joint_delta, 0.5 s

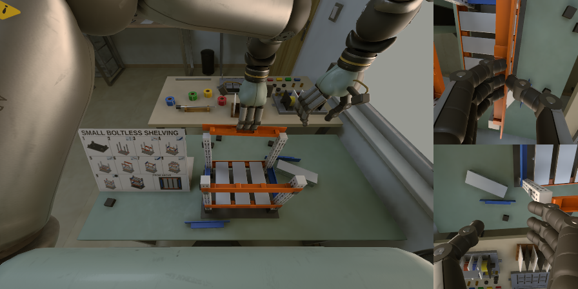R joints 151 44 -135 110 -80 39 52, 472 -305 1120, -1 0 -100, 0 100 0, 59, tips 0 -40 145, 23 37 147, 0 37 146, -23 37 146. L joints 130 -13 -118 72 -72 57 -9, 483 -97 1075, -16 5 -99, 99 0 -16, 0, tips 0 8 143, 23 -6 146, 0 -6 147, -23 -6 146. Torso joints 698. Base. Head 0 52. Camera 131 -3 1418, 62 0 -79, 0 -100 0

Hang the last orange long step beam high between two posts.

R500501499499500500498501t500500500i500501500m500500500r500500500 L472539537544520444537500t500471480i500517492m500522489r500517491 B500500500
